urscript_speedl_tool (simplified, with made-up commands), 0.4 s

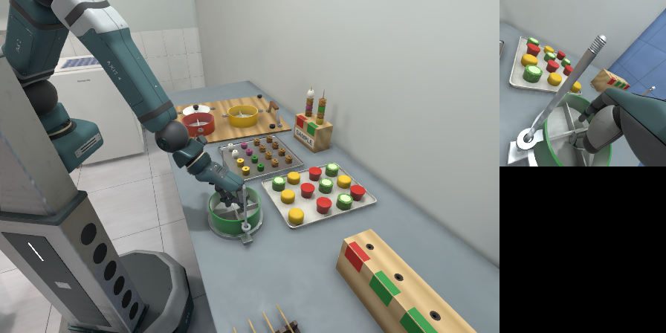R -51 481 498, 13 99 3, 90 -10 -43, 15, tips 15 26 124, 15 68 126, 7 43 74. Base. Camera 1382, -1 58 81, 100 2 0

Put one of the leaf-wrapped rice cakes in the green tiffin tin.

speedl(in_tool([0.094, 0.064, -0.076, 0.06, -0.24, -0.48]), a=5)
rq_move(175)
set_thumb([0.000, -0.009, 0.000])
set_index([0.000, 0.009, 0.000])
set_middle([0.000, 0.000, 0.000])
set_base([0.000, 0.000, 0.000])
